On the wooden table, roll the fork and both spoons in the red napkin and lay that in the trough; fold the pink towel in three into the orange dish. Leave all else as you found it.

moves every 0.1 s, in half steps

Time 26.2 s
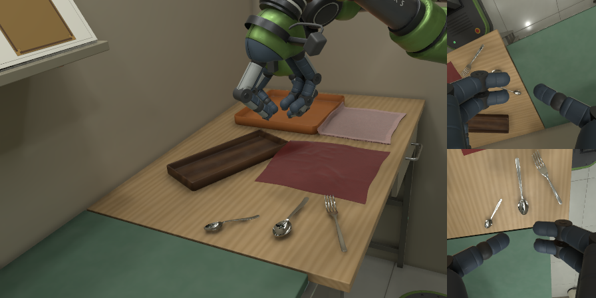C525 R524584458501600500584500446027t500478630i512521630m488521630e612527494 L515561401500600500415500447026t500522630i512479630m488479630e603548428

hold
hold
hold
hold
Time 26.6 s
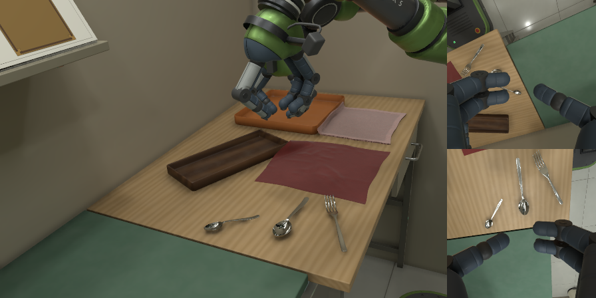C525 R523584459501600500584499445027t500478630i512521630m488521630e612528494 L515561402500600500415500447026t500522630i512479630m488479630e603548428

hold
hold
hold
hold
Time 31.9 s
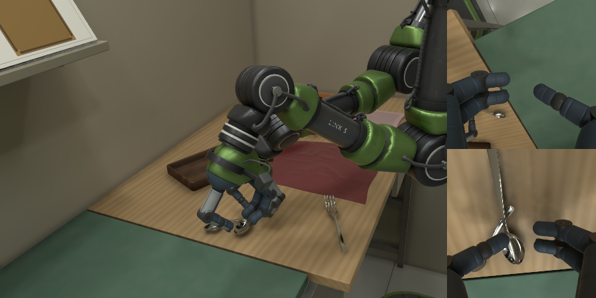C525 R506643461502600500586499448027t500478630i512521630m488521630e598575496 L497610402501600500415501447026t500522630i512479630m488479630e587595429

hold
hold
hold
hold
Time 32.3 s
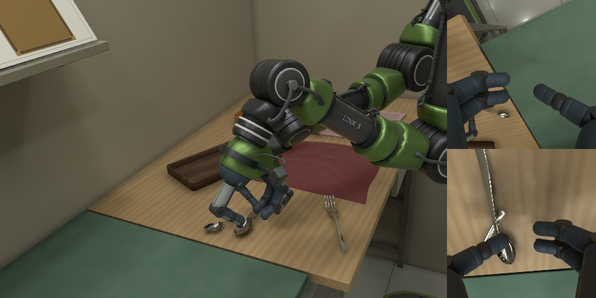C525 R510641461500600500586500448027t500478630i512521630m488521630e598575495 L502608402500600500415500447026t500522630i512479630m488479630e588595429

hold
hold
hold
hold
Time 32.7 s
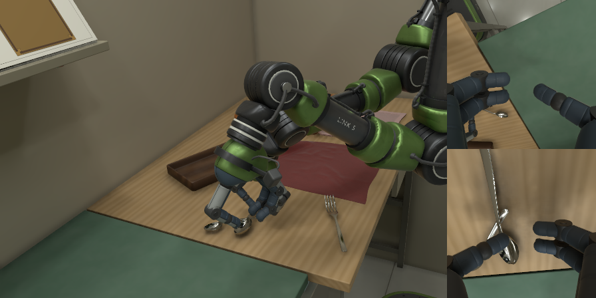C525 R509642461500600500586500448027t500478630i512521630m488521630e598575496 L500608402500600500415500447026t500522630i512479630m488479630e588595429

hold
hold
R485498514
R470496528500502500500
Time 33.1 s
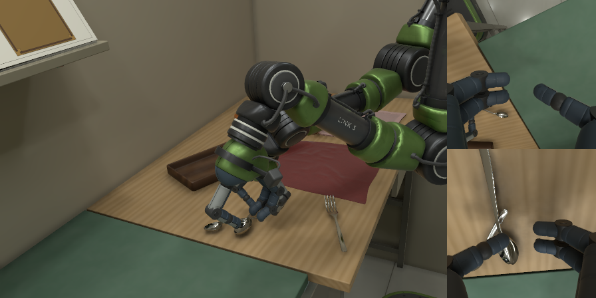C525 R508642461500600500586499448027t500478630i512521630m488521630e598575496 L500608402500600500415500447026t500522630i512479630m488479630e588595429

R459494537
R459494537502504501500
R473496525
hold
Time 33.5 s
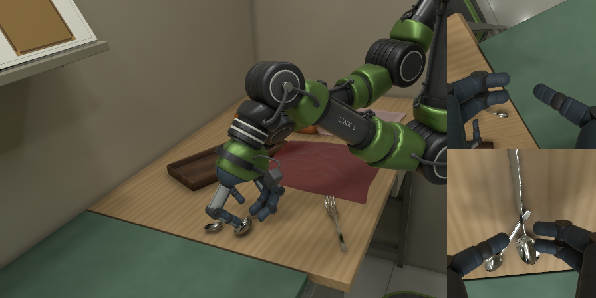C525 R502641467500600500585500447027t500478630i512521630m488521630e592572496 L500608402500600500415500447026t500522630i512479630m488479630e588595429

hold
R502498501
hold
hold
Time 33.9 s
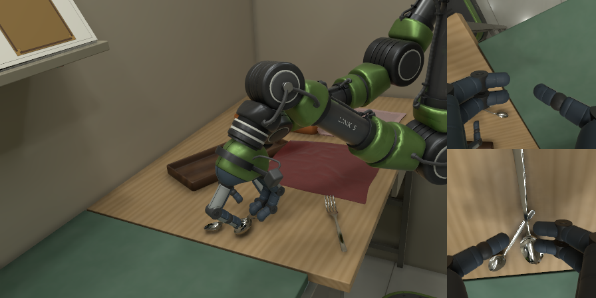C525 R501641467500600501585500447027t500478630i512521630m488521630e592571496 L500608402500600500415500447026t500522630i512479630m488479630e588595429

R506506499499494502500
R508514496499488502500
R509524494497486500500
R509530494
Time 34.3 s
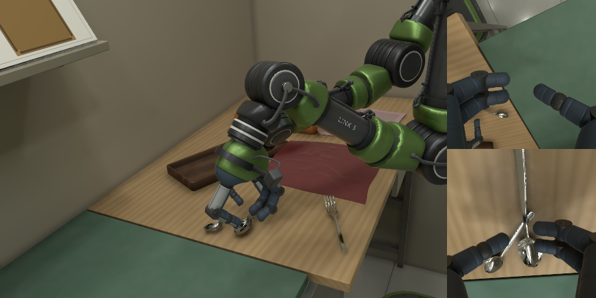C525 R502643467500600500587500450027t500478630i512521630m488521630e593572497 L500608402500600500415500447026t500522630i512479630m488479630e588595429

R507530497500494500500
R504526498
R503516500
hold
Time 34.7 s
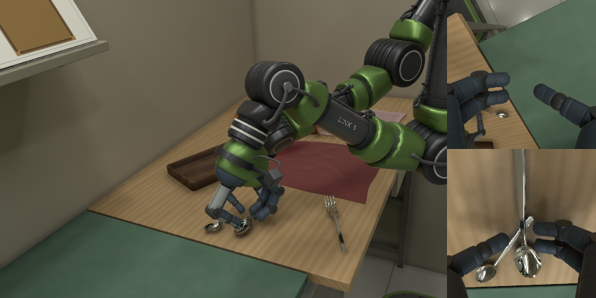C525 R502648466500600500588500453027t500478630i512521630m488521630e593572496 L500608402500600500415500447026t500522630i512479630m488479630e588595429

hold
hold
R504498505
R505498506t500504500i500496500m500496500
R505498506t500505500i500495500m500495500
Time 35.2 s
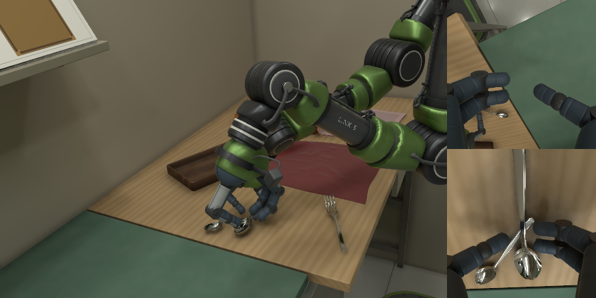C525 R502648466500600500588500453026t500478630i512521630m488521630e593572497 L500608402500600500415500447026t500522630i512479630m488479630e588595429

Rt500505500i500495500m500495500
R503498502t500505500i500495500m500495500
Rt500505500i500495500m500495500
Rt500505500i500495500m500495500
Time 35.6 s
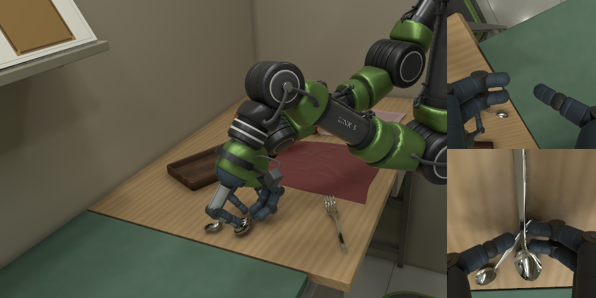C525 R503648467500600500588500453014t500484630i512515631m488515631e593572497 L500608402500600500415500447026t500522630i512479630m488479630e588595429

Rt500505500i500495500m500495500
Rt500505500i500495500m500495500
Rt500505500i500495500m500495500
Rt500503500i500495500m500495500
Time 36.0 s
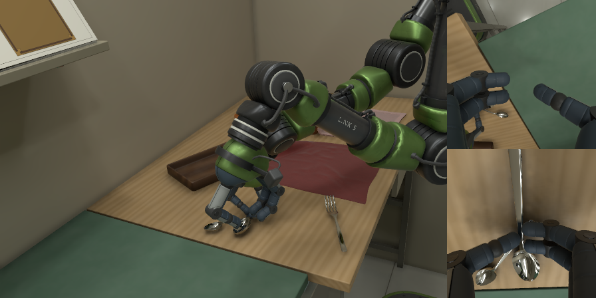C525 R503648467500600500588500453002t500490630i512509631m488509631e593572497 L500608402500600500415500447026t500522630i512479630m488479630e588595429

Rt500502498i500499499m500499499
Rt500503497i500498498m500498498
hold
Rt500504498i500497498m500497498
